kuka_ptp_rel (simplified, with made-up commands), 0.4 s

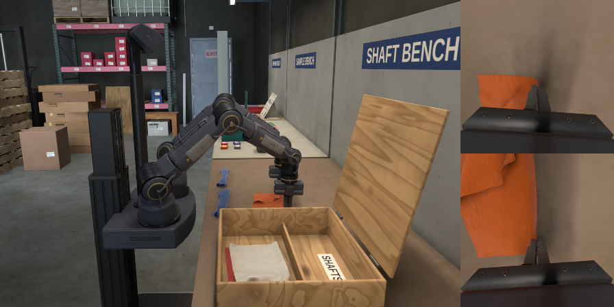R joints -22 56 -9 73 -14 60 -63, 557 -56 814, -2 -1 -100, 100 -3 -2, 2. L joints -26 54 -34 78 8 57 89, 560 160 815, -2 0 -100, 100 -1 -2, 2. Torso joints 436. Base. Camera 336 -1410 1374, 0 97 -23, 100 0 -1

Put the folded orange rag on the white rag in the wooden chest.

R: PTP_REL {A1 -1.01, A2 -2.88, A3 0.23, A4 0.26, A5 0.00, A6 2.82, A7 0.26}
R: GRIP(0.0)
L: PTP_REL {A1 -1.77, A2 -2.94, A3 -0.86, A4 0.26, A5 -0.83, A6 2.89, A7 0.57}
L: GRIP(0.0)
